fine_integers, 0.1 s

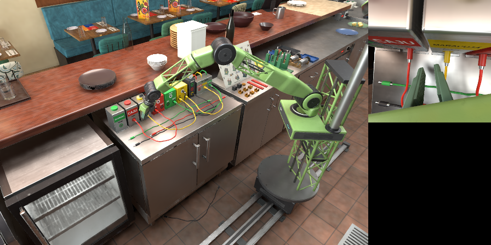R 1128 144 933, 34 -17 -93, -45 -89 0, 21. Base. Camera 760 1443 1913, 6 -79 -61, -100 -7 -1
112826,14380,93349,29200,-6924,5712,2138,0,0,0

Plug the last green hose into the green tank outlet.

113634,16574,93149,29995,-4398,5865,2138,-3,-4,0
